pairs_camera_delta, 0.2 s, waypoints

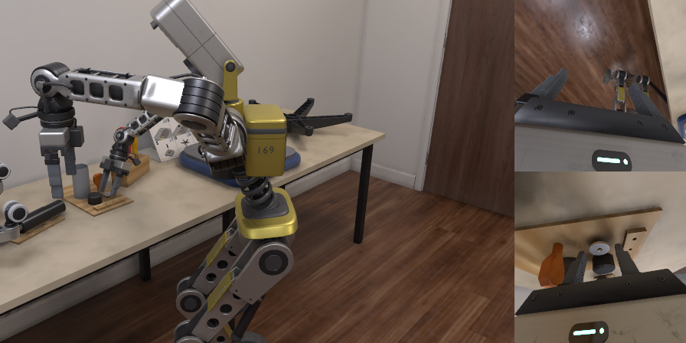R -560 71 1995, -29 96 -3, 83 23 -51, 52. L -398 18 1099, -3 93 38, -10 -38 92, 110. Base. Camera 1528, 2 -93 -38

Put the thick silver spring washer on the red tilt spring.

R: position x=+0 y=+5 z=+2 rotation rx=+0.1 ry=+0.0 rz=+0.1 | L: position x=+0 y=+0 z=+0 | base forward=+0 left=+0 turn_left=+0.0
